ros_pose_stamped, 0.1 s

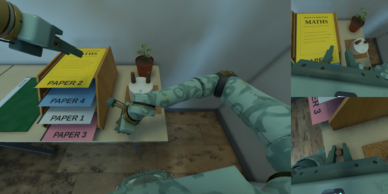R 388 81 31, 10 56 -82, 98 -19 -1, 20. L 533 163 302, 57 -28 -77, -47 -88 -2, 37. Base. Head -10 53. Camera 208 -12 455, 60 -10 -80, -17 -99 0
right_pose: {position: {x: 0.3877, y: 0.0810, z: 0.0315}, orientation: {x: -0.737, y: -0.606, z: -0.227, w: 0.192}}
right_gripper: {position: 0.0199}
left_pose: {position: {x: 0.5331, y: 0.1627, z: 0.3021}, orientation: {x: 0.912, y: -0.229, z: 0.331, w: 0.073}}
left_gripper: {position: 0.0368}
base: {forward: 0.0000, left: 0.0000, turn_left: 0.000}
head: {pan: -0.169, tilt: 0.921}

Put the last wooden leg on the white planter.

right_pose: {position: {x: 0.3872, y: 0.0812, z: 0.0400}, orientation: {x: -0.737, y: -0.607, z: -0.227, w: 0.192}}
right_gripper: {position: 0.0000}
left_pose: {position: {x: 0.5331, y: 0.1628, z: 0.3021}, orientation: {x: 0.912, y: -0.229, z: 0.331, w: 0.073}}
base: {forward: 0.0001, left: 0.0001, turn_left: 0.000}
